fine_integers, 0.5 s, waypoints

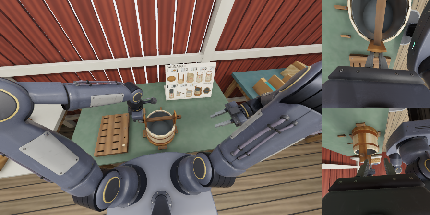R 269 -321 275, 0 82 -57, -100 0 0, 45. L 358 68 225, 0 -1 -100, -100 0 0, 14. Base. Camera 43 -10 772, 57 -7 -82, -13 -99 0
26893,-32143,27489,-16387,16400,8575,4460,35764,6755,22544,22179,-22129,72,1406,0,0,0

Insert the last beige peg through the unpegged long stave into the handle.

26854,-32121,27493,-16409,16440,8520,4460,35714,6911,23817,22188,-22183,6,2806,2,-2,2
